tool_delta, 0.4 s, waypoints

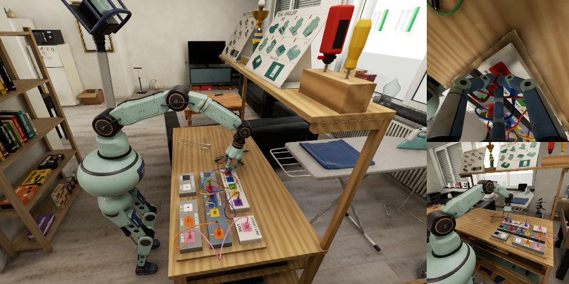R 86 681 886, -27 96 -2, 50 12 -86, 7, tips 0 -14 146, 6 3 142, -11 9 145. Base. Camera 1580, 0 50 87, 100 0 0

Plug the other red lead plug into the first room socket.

R501501502500500500503t500522487i480488484m527483480 B500500500
